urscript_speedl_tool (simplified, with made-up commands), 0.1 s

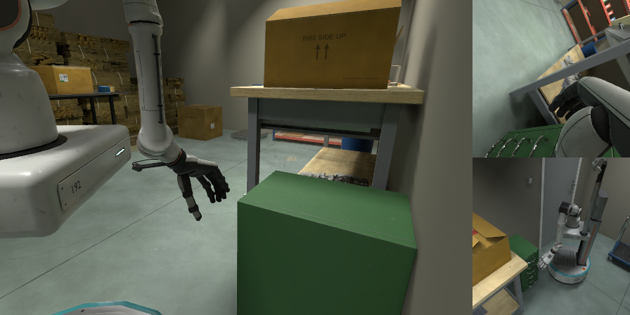R -99 401 760, 35 93 -13, 35 0 94, 100, tips 22 6 177, 30 127 178, 5 127 178, -18 128 172, -39 130 154. Camera 931, 0 29 96, 100 0 0

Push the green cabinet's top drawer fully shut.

halt
